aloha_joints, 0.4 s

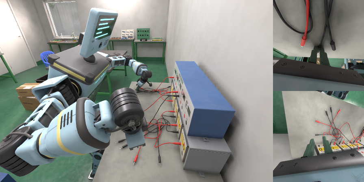R joints 133 73 -81 91 113 -103 3, 475 -429 1066, 3 34 -94, -38 88 30, 28. L joints 104 62 -91 110 92 -107 -153, 367 367 815, -47 20 -86, -39 -92 0, 10. Torso joints 377. Base. Camera 529 -728 1444, -13 85 -51, 99 14 -3
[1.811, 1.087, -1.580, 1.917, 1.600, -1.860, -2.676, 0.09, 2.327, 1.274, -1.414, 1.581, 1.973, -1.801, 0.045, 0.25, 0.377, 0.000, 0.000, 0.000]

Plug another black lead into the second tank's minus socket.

[1.881, 1.099, -1.549, 1.904, 1.756, -1.879, -2.491, 0.00, 2.323, 1.274, -1.416, 1.580, 1.972, -1.798, 0.043, 0.25, 0.378, 0.000, 0.000, 0.000]
